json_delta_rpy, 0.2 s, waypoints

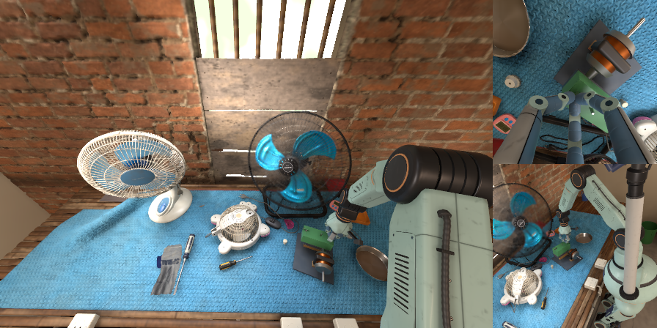R 455 -170 856, 0 0 -100, 18 98 0, 0, tips 0 -9 145, 5 6 144, -6 3 144. Base. Camera 57 211 1569, 80 1 -60, 1 -100 0

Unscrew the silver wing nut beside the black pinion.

{"arm": {"position": {"x": 0.1, "y": -0.3, "z": -0.1}, "rotation": {"roll": 0.0, "pitch": 0.0, "yaw": 26.9}, "thumb": {"thumb_x": 0.0, "thumb_y": 7.0, "thumb_z": -4.0}, "index": {"index_x": -8.0, "index_y": -8.0, "index_z": -6.0}, "middle": {"middle_x": 9.0, "middle_y": -5.0, "middle_z": -5.0}}}
